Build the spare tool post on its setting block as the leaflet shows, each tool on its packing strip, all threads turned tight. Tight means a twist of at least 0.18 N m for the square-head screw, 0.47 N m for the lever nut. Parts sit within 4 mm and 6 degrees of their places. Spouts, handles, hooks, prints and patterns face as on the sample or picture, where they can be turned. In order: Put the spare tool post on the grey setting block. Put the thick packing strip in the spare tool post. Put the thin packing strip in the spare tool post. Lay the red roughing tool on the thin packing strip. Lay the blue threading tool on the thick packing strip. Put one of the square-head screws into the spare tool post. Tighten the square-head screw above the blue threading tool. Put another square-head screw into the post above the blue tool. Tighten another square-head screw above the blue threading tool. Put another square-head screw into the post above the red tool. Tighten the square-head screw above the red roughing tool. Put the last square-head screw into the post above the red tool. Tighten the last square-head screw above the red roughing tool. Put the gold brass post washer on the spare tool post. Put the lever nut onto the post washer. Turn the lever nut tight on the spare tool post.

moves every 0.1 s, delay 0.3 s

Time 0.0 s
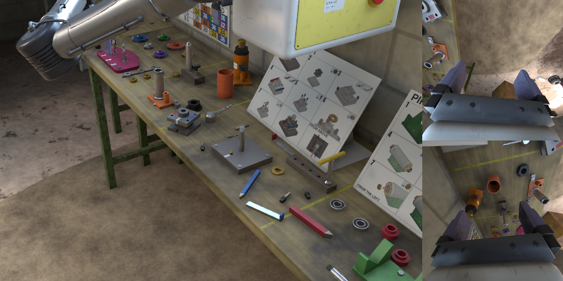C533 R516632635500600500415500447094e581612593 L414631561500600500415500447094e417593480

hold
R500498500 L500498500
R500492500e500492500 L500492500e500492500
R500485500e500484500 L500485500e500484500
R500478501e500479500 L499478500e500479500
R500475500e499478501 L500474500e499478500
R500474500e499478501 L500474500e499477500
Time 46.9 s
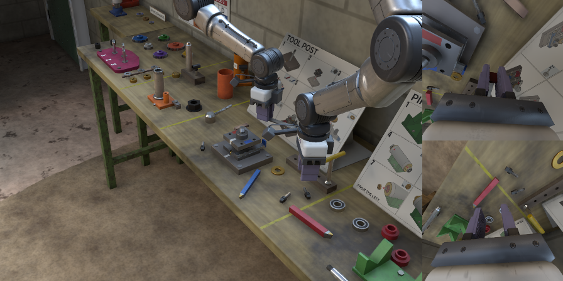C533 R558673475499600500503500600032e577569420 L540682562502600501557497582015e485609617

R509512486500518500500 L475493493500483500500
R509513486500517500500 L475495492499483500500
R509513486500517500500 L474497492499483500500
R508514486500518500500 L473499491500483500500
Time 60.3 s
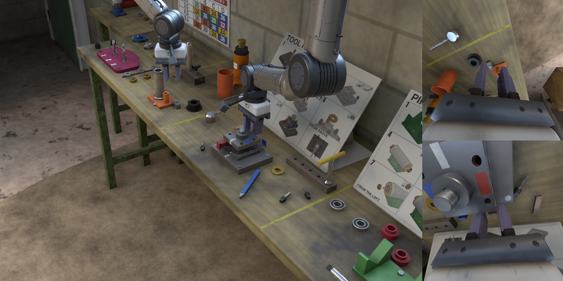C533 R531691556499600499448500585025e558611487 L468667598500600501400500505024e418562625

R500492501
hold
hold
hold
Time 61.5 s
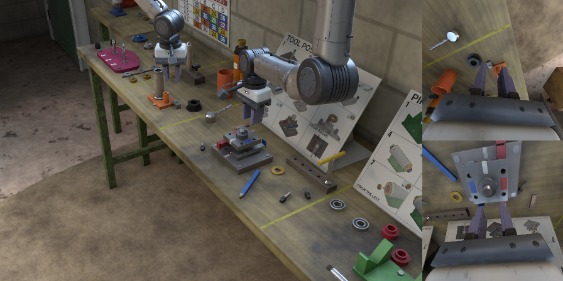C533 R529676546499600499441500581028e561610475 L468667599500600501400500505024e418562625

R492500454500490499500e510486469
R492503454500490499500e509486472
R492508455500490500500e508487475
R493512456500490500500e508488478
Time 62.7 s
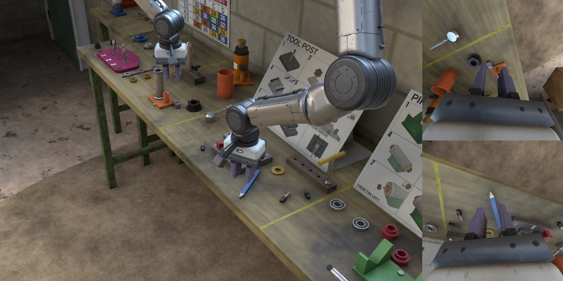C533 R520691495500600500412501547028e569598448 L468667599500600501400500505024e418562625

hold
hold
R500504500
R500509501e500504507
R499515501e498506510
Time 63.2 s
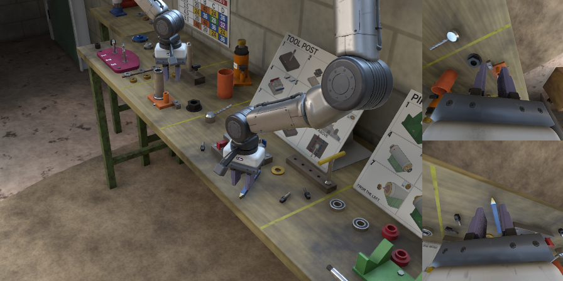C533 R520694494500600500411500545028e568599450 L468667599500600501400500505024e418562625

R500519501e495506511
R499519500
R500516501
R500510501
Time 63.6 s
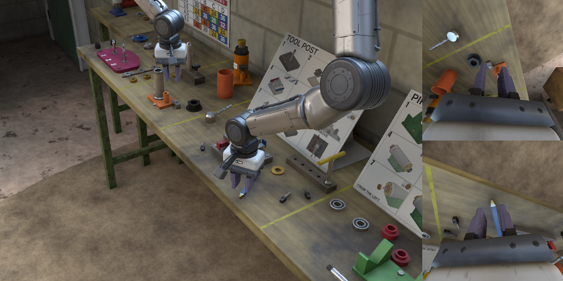C533 R520698495500600500411500545028e568600452 L468667599500600501400500505024e418562625

R500506500
hold
hold
R500500500500500500472
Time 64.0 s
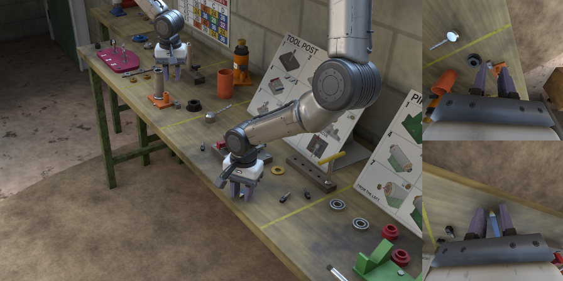C533 R520704495500600500411500545028e565602456 L468667599500600501400500505024e418562625

hold
hold
hold
hold
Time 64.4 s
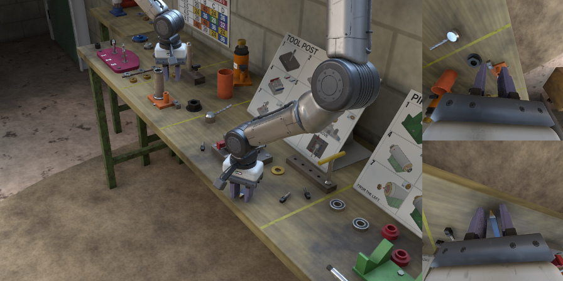C533 R520705495500600500411500545028e565603456 L468667599500600501400500505024e418562625

hold
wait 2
R500496500
R500492500500501500500
R500486502500503500500
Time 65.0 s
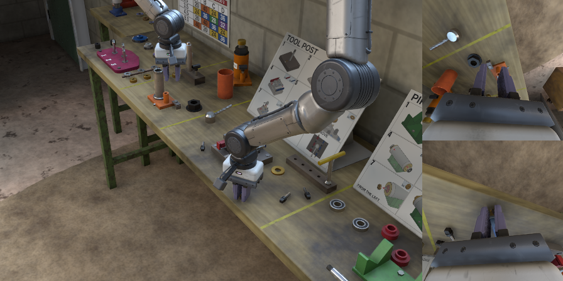C533 R520705495500600500411500545011e565603456 L468667599500600501400500505024e418562625

R499481504500505500500
R498477510501509500500
R497477517501513500500e498497495
R498481524500516499500e495501501
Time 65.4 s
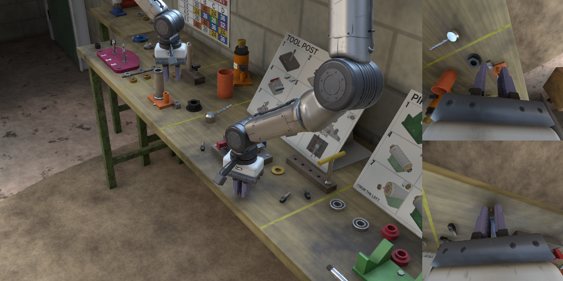C533 R520701495500600499412500548011e566602454 L468667599500600501400500505024e418562625

R497486528500517499500
R495490531500517500500
R495492531500517500500
R497495530501516500500
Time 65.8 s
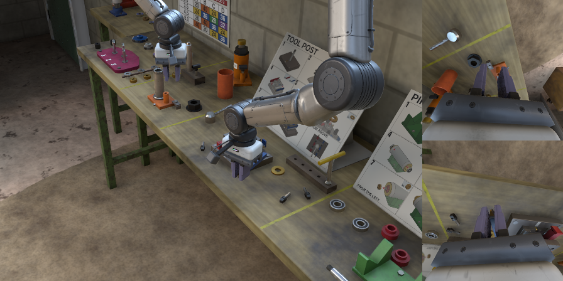C533 R519692503500600499424501565011e565600452 L468667598500600501400500505024e418562625

R497497526501513500500
R498498518500509499500
R499499512500506499500
R499499505
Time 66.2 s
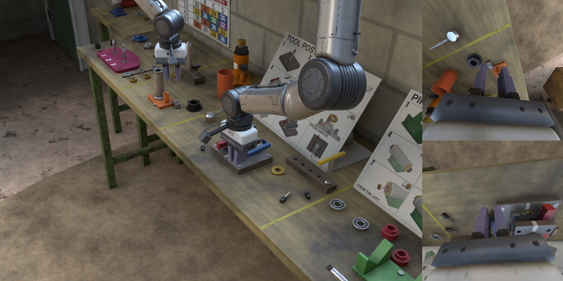C533 R518689516499600500442500581011e558603456 L468667599500600501400500505024e418562625

R500499501501501500500e502501502
R500499500
hold
R499500500
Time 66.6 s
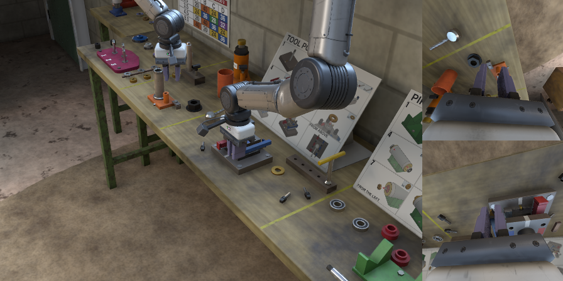C533 R517689520500600499448501585011e555604460 L468667599500600501400500505024e418562625

R499503501
R498506502
R495509505
R493510506
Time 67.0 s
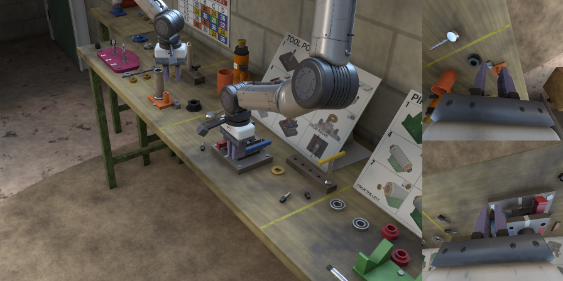C533 R517689520500600500448500585011e556604460 L468667599500600501400500505024e418562625

R493507508
R494503510
R495500510
R496499509
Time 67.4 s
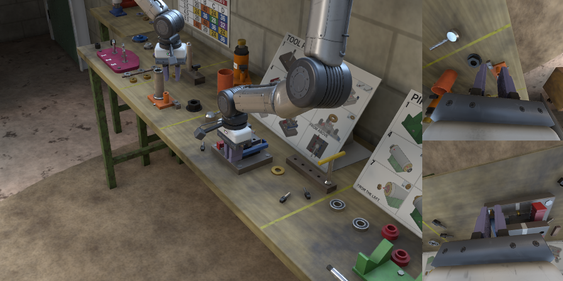C533 R515693522500600500448500585011e553605463 L468667599500600501400500505024e418562625

R498500506
R500500504
R501500503
R501501501
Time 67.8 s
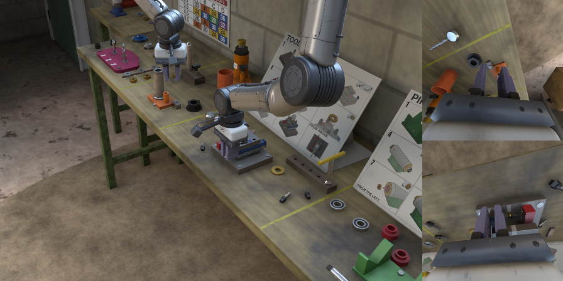C533 R513694526500600500448500585011e551606467 L468667599500600501400500505024e418562625

hold
R500501500
hold
hold
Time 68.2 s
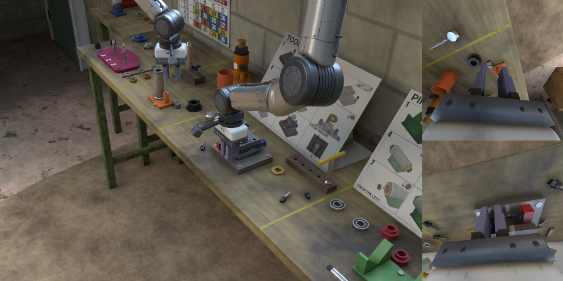C533 R513694527500600500448500585011e551607468 L468667599500600501400500505024e418562625

hold
R500501500499500500510
R500501500499500500509
hold
hold
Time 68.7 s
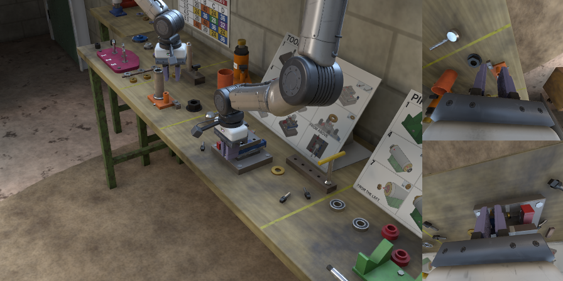C533 R513695527500600499448500585011e550607468 L468667598500600501400500505024e418562625

hold
hold
R501498500
R501494500
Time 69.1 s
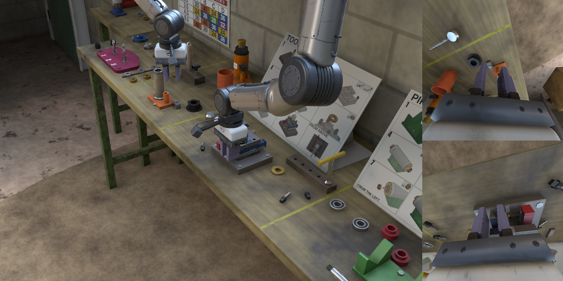C533 R513695527500600499448501585020e550607468 L468667599500600501400500505024e418562625

R500488500
R499480500e505498491
R499475499e505497490
R500474499
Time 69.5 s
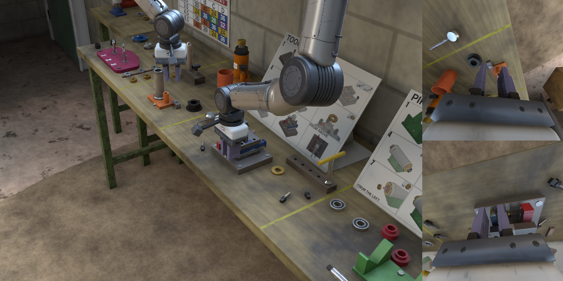C533 R513692527500600499448501585020e551606467 L468667599500600501400500505024e418562625

R500479500
R500486500
R501492500
hold
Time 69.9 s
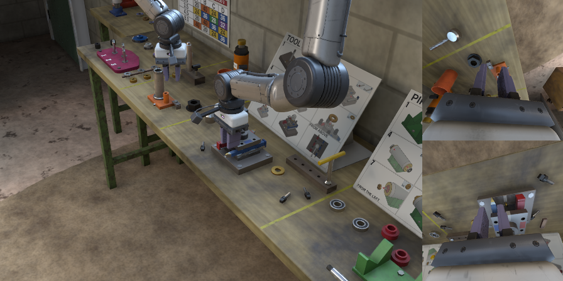C533 R513682527500600499448501585020e552605463 L468667598500600501400500505024e418562625

hold
hold
R501494499 L503502495
R504487497 L507505489
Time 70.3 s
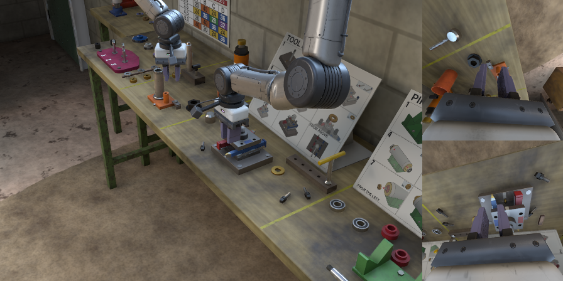C533 R513680527500600499448501585020e552605462 L468667599500600501400500505024e418562625

R511479492 L513508479
R518474487e517492480 L518511471
R527474480e525488475 L523515464
R533478476e530485472 L525518461e514530465
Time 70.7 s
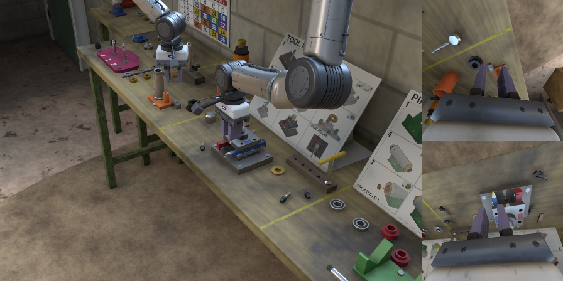C533 R514676526500600499448501585020e553604460 L470669595500600501400500505024e418564623

R535484475e531483472 L526519460
R533490477e529483476 L525520461
R525496482e522487483 L524523462
R516499489 L523526464
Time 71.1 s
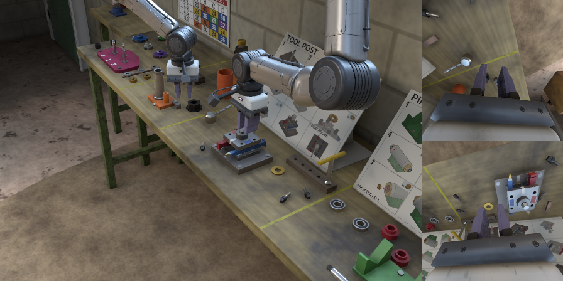C533 R526666518500600499448501585020e562599450 L480675580500600501400500505024e422575609

R507499496 L519527471
L515525477
R500500500 L509520485
L505513492
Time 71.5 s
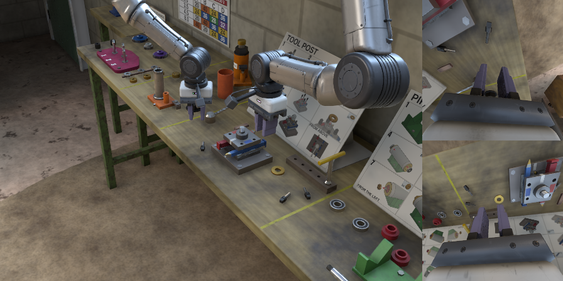C533 R536664511500600499448501585020e572593442 L490687563500600501400500505024e434589590

L501507497
hold
R500500500501500500500 L500500500
hold
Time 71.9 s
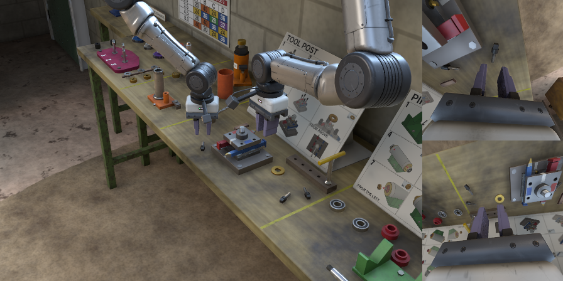C533 R536663511500600499448501585020e572593442 L493694558500600501400500505024e438593585

R500500500
hold
L500504501
L500509501
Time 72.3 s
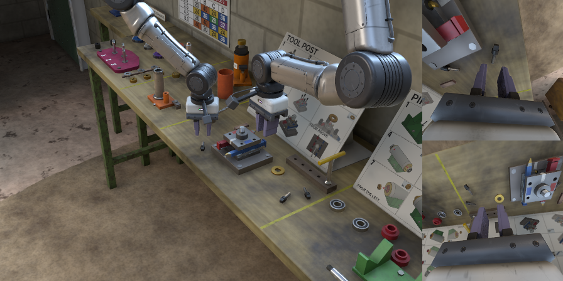C533 R536664511500600500448500585020e572593442 L493694558500600501400500505024e439593585

L500515500
L500519500e512508501
L500519500
L500516501
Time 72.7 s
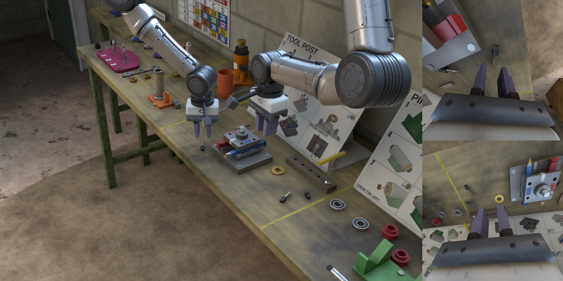C533 R536664511500600500448500585020e572593442 L493696558500600501400500505024e440594585

L500511499
L500506500
hold
hold
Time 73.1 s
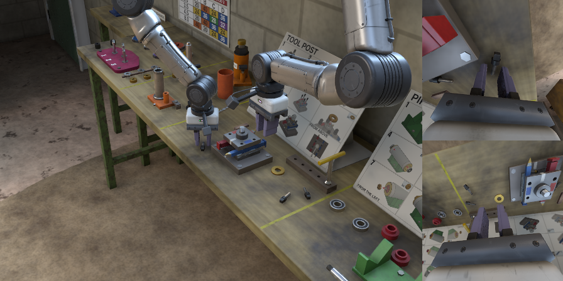C533 R536664511500600500448500585020e572593442 L493704558500600501400500505024e445597584

L500500500500500500476
hold
hold
hold
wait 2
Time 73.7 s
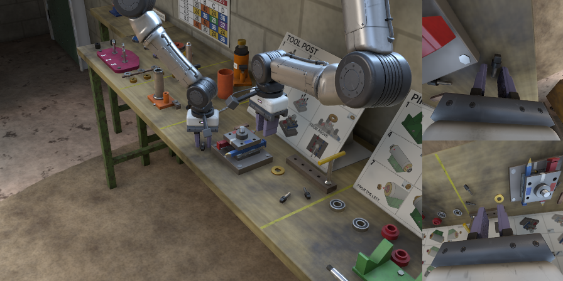C533 R536664511500600500448500585020e572593442 L493705558500600501400500505024e446597584

hold
hold
hold
hold
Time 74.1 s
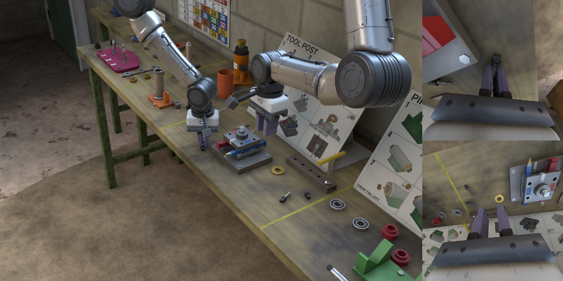C533 R536664511500600500448500585020e572593442 L493705558500600501400500505006e446597584

L499497500
L499492499499500500500
L500486499497500500500
R500500500500500500504 L501482499494500500500
R499497501501501500500 L501478499490499500500
R497493503503503501500 L501477498486499500500
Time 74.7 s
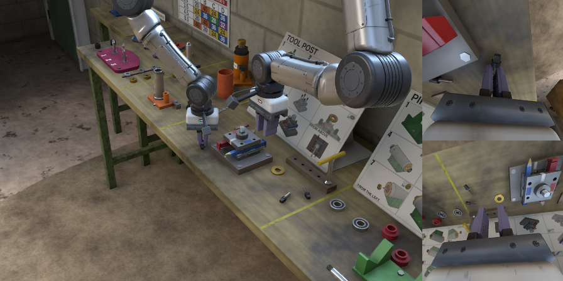C533 R536664511500600500448500585020e572593442 L493703558500600500400500505006e445597584

R494487508506506502500 L502476497484499500500e491495530
R491483513509508503500 L504476497483499500500e494496532
R485482518511509503500 L505476497483498500500e497496531
R481483521513510504500 L506476497482498500500
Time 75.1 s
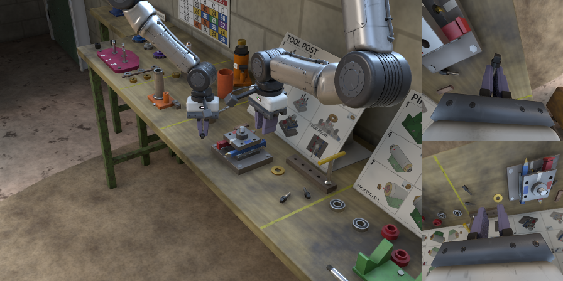C533 R535661512499600503451497587020e572592441 L493693557500599483400501504006e439594591

R479485525514511504500 L507477497482499500500
R479488527513511504500 L509477497482499500500
R477491527513511504500e478504504 L511478498482498500500
R477493527513511504500e478504505 L513479499483498500500
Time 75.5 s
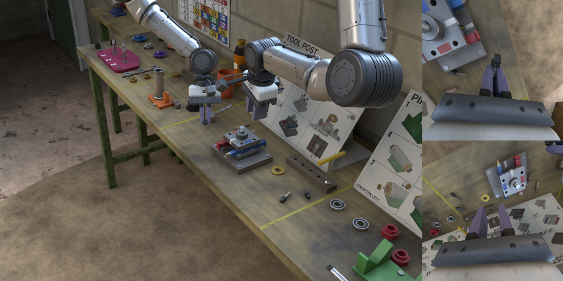C533 R528654520496598521464479591024e567591439 L496683556500591459400501501006e438592605

R477494527514511504500e476503506 L516481498483499500500
R478496527513511504500 L517483498482499500500
R480500526512510504500 L518486499483499500500
R483504525510508504500 L517490499486499500500
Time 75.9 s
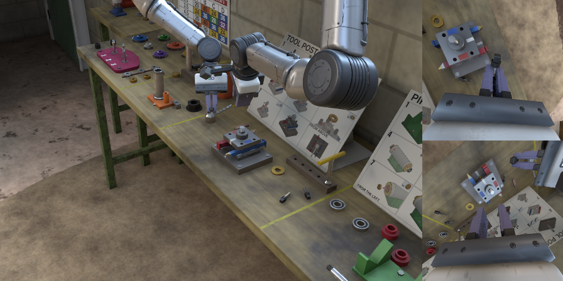C533 R519650532495592540481460590024e557593441 L501673555501578437400501499006e440591616

R488508521507505502500 L513494499490499500500
R493511517504503501500 L509496499493499500500
R497511511
R500509506e501505508
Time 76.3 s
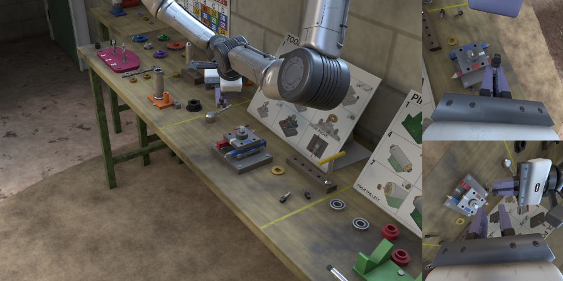C533 R511651543497583555495445583024e546594444 L508668554502562421400500498006e446593621

Re503503504
R500501501
L500500500
hold
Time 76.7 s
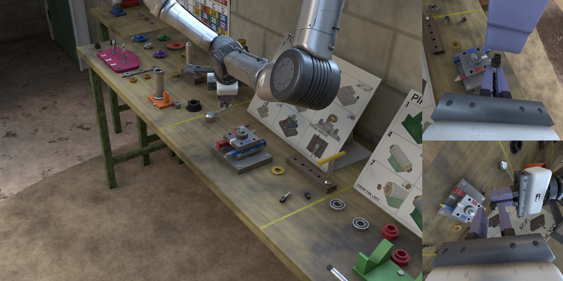C533 R510655547498582557497443582024e543596449 L509667554503558419400500497006e448594622

hold
R500501501500501500500
R500503502500502501500
R500505504500503502500
R500507505500503502500
R500508505500503503500
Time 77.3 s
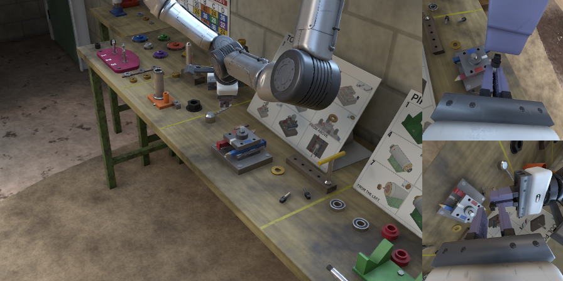C533 R510655548498582557497443582024e543597449 L509667554503558419400500497006e448594622

R500508506500504503500
R500506504500503502500
R499503503500502501500
R500502501
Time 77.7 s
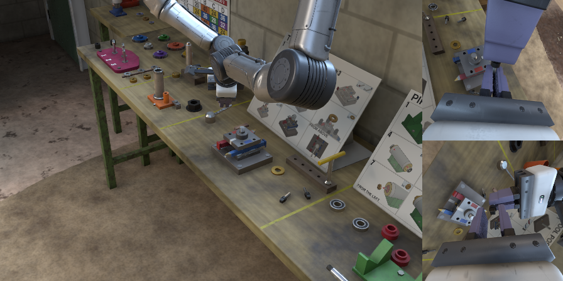C533 R510658549498582557503443582024e542597451 L509667554503558419400500497006e448594622

hold
hold
R500500500500500500476
hold
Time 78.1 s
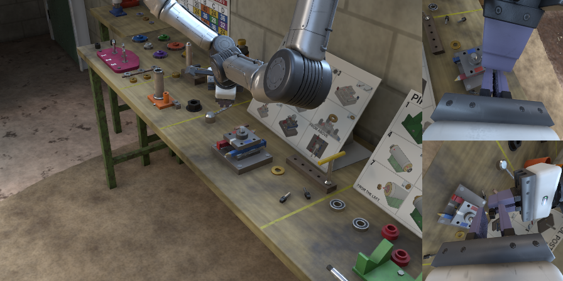C533 R510660551498582557507443582024e540598452 L509667554503558419400500497006e448594622

hold
hold
hold
hold
hold
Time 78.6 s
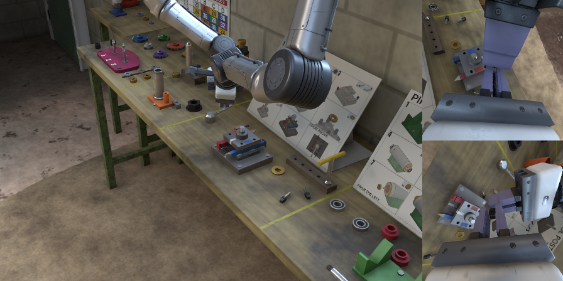C533 R510660551498582557507443582011e540598452 L509667554503558419400500497006e448594622

hold
L500500500500500500518
hold
hold
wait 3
